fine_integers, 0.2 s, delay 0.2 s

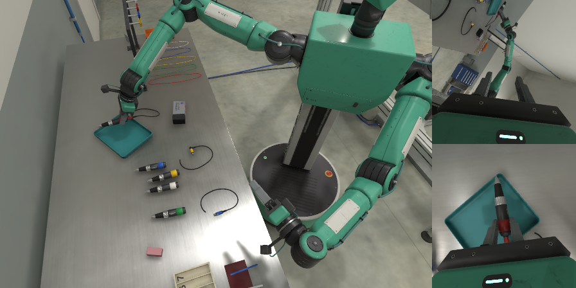R 366 -844 62, 28 -35 -90, -78 -63 0, 25. L 610 -207 239, -63 -78 1, 33 -25 91, 52. Camera 999 -200 936, -57 -19 -80, -31 95 0
36602,-84408,6168,25959,-12420,6078,2509,60996,-20687,23883,16160,-1981,-8639,5191

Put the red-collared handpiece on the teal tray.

36762,-84745,5801,25946,-12416,6101,0,60990,-20674,23893,16168,-1986,-8634,5191
